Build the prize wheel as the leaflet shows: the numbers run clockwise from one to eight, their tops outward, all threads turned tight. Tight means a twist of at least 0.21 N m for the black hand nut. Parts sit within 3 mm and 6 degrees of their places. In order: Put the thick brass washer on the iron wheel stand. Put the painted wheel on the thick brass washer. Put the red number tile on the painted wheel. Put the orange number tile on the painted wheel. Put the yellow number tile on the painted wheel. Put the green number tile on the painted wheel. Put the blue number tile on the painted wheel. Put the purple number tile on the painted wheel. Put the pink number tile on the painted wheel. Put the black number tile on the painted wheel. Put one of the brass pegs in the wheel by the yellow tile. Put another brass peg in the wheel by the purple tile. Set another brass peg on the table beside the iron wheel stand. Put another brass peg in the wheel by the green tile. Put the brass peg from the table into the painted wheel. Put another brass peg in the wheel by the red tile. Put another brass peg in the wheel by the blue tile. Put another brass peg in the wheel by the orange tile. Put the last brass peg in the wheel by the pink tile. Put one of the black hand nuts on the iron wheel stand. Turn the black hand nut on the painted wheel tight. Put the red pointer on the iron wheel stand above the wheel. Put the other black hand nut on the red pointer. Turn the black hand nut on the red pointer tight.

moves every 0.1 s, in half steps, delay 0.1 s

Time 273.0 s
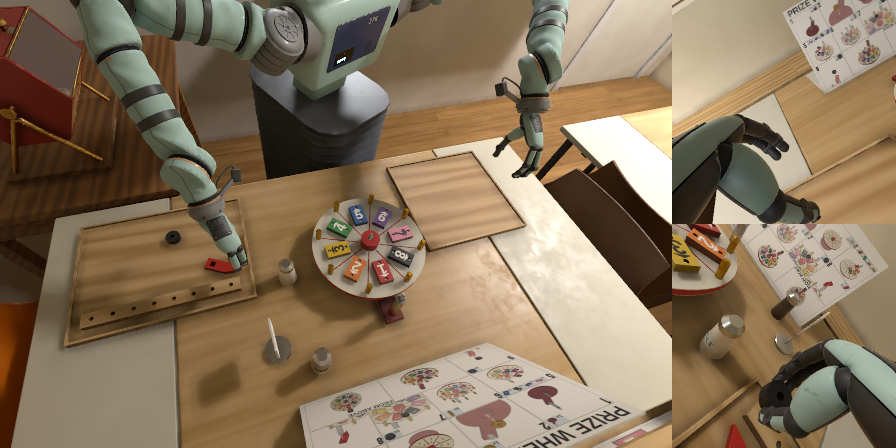C556 R459649328499600500557501418023t513521604i519557605m504557605e414556390 L609627383473596487459501591058t513496604i518426605m504426605e626564480

R553492514500456500500
R571488520501440497500
R587482524501424497500
R596480526502418499500
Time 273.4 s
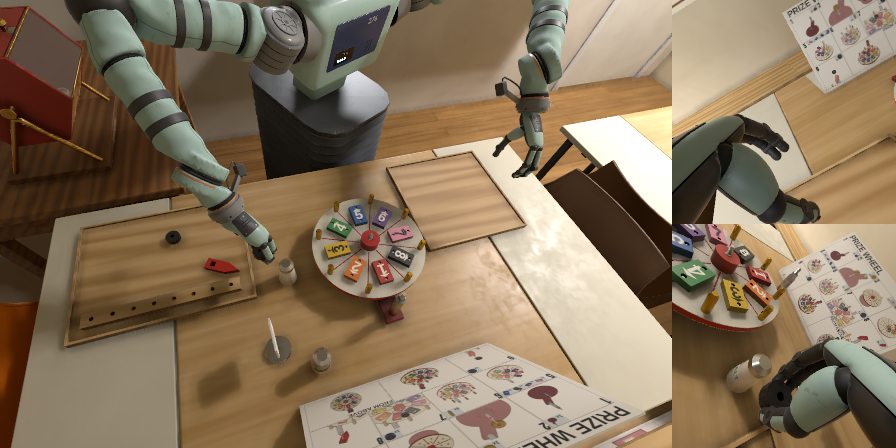C556 R473646331499600500584501446023t513521604i519557605m504557605e414560387 L608626383474596487459501591058t513496604i518426605m504426605e626564480

R596480526502418499500
R596480526502418499500
R595482524502418499500t504526490
R593482525502420499500
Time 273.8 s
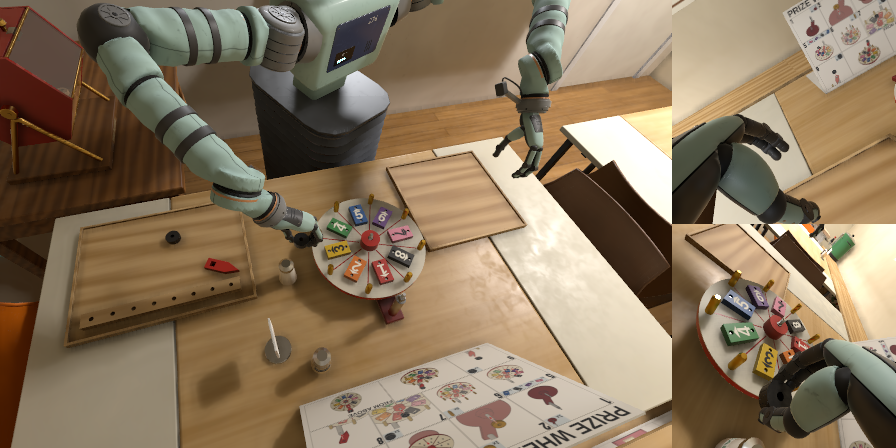C556 R494642336499600501600501506023t513521604i519557605m504557605e420566376 L609626383474596487459501591058t513496604i518426605m504426605e626564480

R593482525500420500500
R593482525500420500500
R593486525502422499500
R590498524502424499500e609530445
